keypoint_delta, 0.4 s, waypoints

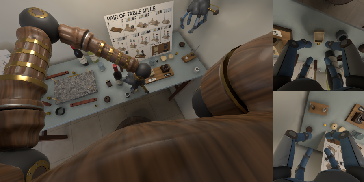R 398 518 738, 0 100 0, -100 0 6, 70, tips 0 -45 179, 45 0 179, 0 45 178, -44 0 179. L -31 693 357, -22 94 26, -13 23 -96, 70, tips 0 45 179, 45 0 179, 0 -45 179, -45 0 179. Base. Camera 1616, 0 92 38, 100 0 0

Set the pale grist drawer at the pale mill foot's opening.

R500500500505500500496500500t500501500i500500499m500501500r500500500 L496534504505499496504506489t500499499i500500500m500500500r500500500 B500500500
